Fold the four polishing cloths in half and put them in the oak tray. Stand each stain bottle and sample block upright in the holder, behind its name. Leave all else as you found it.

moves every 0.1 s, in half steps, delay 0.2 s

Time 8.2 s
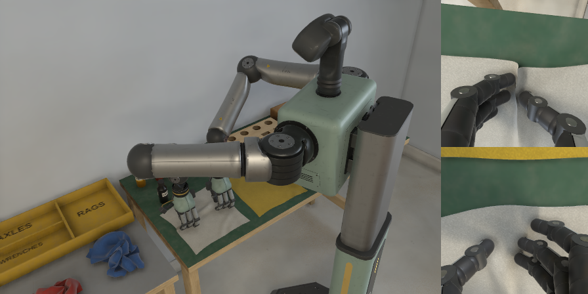C534 R488763540500600500559500419028t500466645i523528647m500511646r477505647e523643585 L455764516501600498441502580008t500513645i523492647m500488647r477472646e447649458

Rm500495500 Lt500495500
Rm500495500 Lt500498500i500501500
Rm500495500 Lt500486493i500508497m500508497r500507499
Rt500510498i500495499m500497498r500495497 Lt500475485i500515494m500514494r500514497
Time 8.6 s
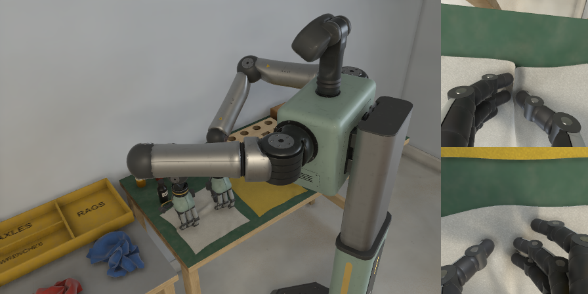C534 R488763540500600500559500419022t500466645i523528647m500505647r477501647e523643585 L455764516500600499441501580004t500510646i523489647m500488647r477472646e447648458

R501502501t500523493i500488497m500491495r500488494 Lt500469479i500518492m500518492r500518495
Rt500535486i500481494m500486491r500483490
R503500503t500531486i500480494m500485492 Lm500521492r500508497
Rt500521490i500486496m500487494r500493495 Lr500504499
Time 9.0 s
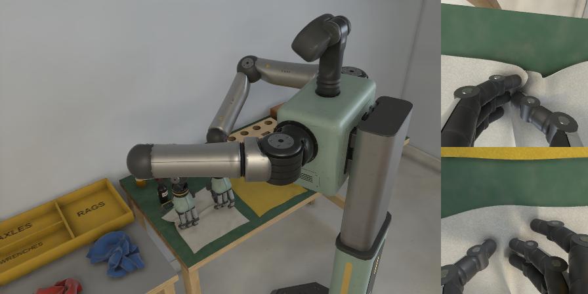C534 R488763540500600500559500419009t500473644i523526646m500500645r477496645e523643585 L455765516500600499441501581000t500504643i523501642m500488646r477484644e447649458

R503498500t500518492r500497499
R503502500i500495500r500499500 Lt500474482i500505498m500523491
Rt500517492i500496500 L503502497
Rt500517491
